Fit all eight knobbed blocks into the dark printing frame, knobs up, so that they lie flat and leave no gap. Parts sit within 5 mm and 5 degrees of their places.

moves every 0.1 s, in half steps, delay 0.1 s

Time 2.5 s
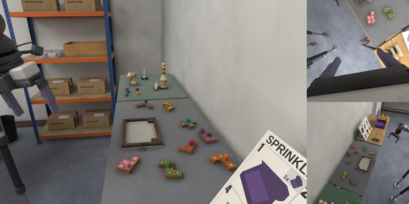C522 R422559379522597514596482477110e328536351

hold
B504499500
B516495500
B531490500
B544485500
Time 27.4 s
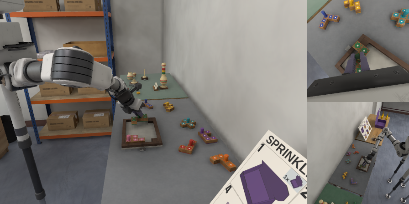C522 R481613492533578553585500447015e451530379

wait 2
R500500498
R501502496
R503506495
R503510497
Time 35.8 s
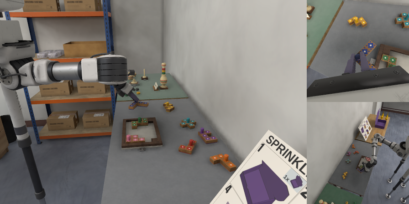C522 R474604518549577541564500423015e468538413

R468502408500452502500e433460360
R473504424500460500500e436458398
R482508444500470500500
R489510467500480502500
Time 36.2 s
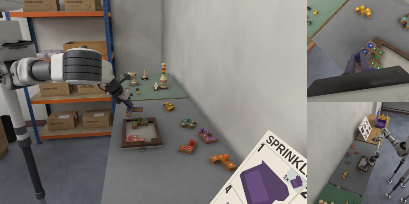C522 R468604500534577554585500447015e455530385

R494518482500490502500
R498532493
R500536498
R502530500
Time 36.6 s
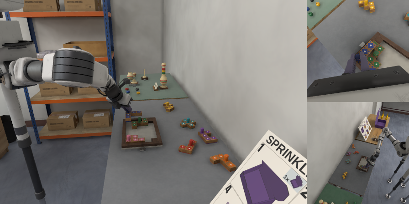C522 R466609497530577556588501453015e451530380

R500520500
hold
R500502500
hold
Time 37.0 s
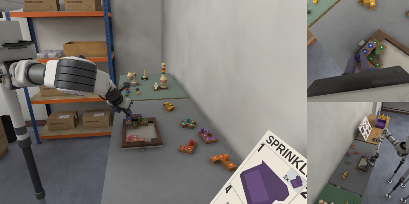C522 R467613497530577556588501453015e452535380

hold
R500502498
R500506498
R500508498
R500510500
R500512500
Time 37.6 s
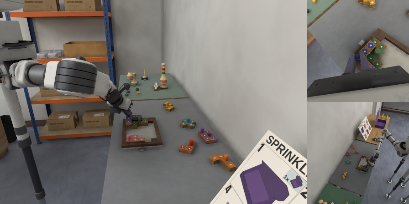C522 R467614497530577556588501452015e452536379

R498512500
R498512500e502506500
R500512500
R500512500
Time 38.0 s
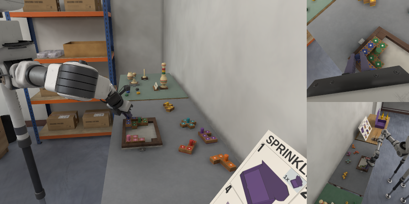C522 R467617497530577556588501452015e452538379

R500510500
R500510500
hold
hold
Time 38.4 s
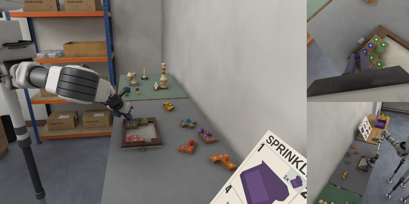C522 R467619497530577556588501453015e452540380

hold
R500502500500500500511
hold
hold
hold
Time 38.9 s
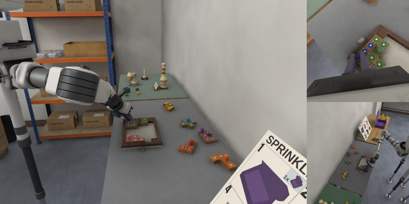C522 R467619497530577556588501452015e452541380

hold
hold
R500486500
R500460500
